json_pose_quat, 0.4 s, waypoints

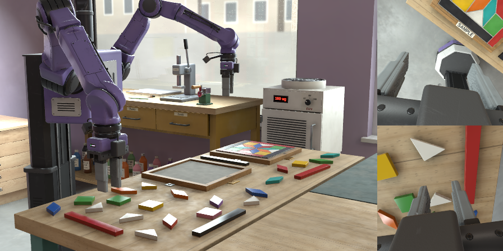R 369 -606 87, 0 1 -100, -40 -92 -1, 36. L 529 294 224, 0 0 -100, 0 -100 0, 94. Base. Camera 832 -1747 445, -22 96 -17, 98 22 -1
{"right": {"position": [0.369, -0.606, 0.087], "rotation": [0.004, -0.979, 0.203, 0.000], "gripper": 0.036}, "left": {"position": [0.529, 0.294, 0.224], "rotation": [0.000, 1.000, 0.000, 0.000], "gripper": 0.094}, "base": [0.000, 0.000, 0.000]}

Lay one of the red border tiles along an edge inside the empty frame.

{"right": {"position": [0.348, -0.665, 0.043], "rotation": [0.001, -0.971, 0.239, 0.002]}, "left": {"position": [0.530, 0.294, 0.224]}}
